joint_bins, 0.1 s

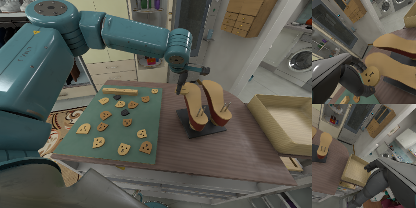R joints 141 74 -92 108 94 -95 34, 419 -379 403, 0 0 -100, 100 0 0, 96, tips 15 -12 123, 21 106 124, 4 106 125. L joints 119 31 -109 103 70 -73 84, 548 125 211, 0 0 -100, -99 -12 0, 53, tips 15 -11 124, 24 -80 125, 7 -80 125. Torso joints 332. Base. Head 27 45. Camera 132 36 511, 64 32 -70, 45 -89 0

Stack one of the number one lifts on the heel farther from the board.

128 128 128 128 128 128 128 255 128 128 128 128 128 128 128 128 128 126 121 130 116 136 141 100 103 128 128 128 128 128 128 128 128 128 128 128 128 128 128 128
